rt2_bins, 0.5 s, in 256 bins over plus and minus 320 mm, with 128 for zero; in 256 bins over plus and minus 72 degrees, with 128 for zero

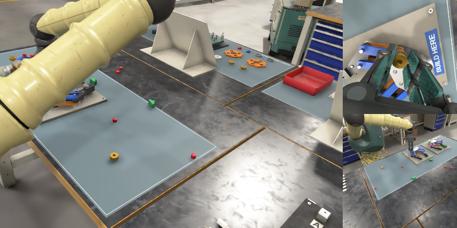R 645 -25 85, 0 0 -100, -39 92 0, 24. Base. Camera -188 -677 648, 82 19 -54, 28 -95 9

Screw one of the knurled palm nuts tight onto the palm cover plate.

0 128 128 128 128 128 26 254 128 128 128
